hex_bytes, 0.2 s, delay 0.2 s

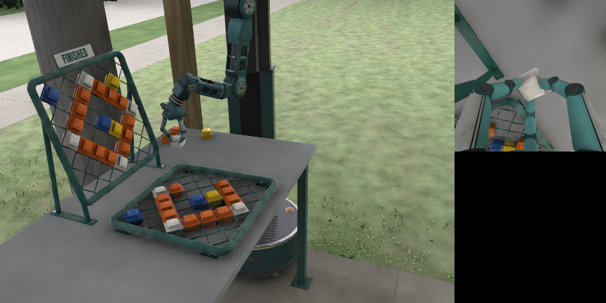R -263 700 1633, 0 100 0, 99 0 14, 36, tips 0 -26 152, 21 12 151, -24 14 152. Base. Camera 803, -3 43 90, 100 7 0

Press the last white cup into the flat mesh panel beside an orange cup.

5E68EE804812812697DBD800800800800800800800800800800800800
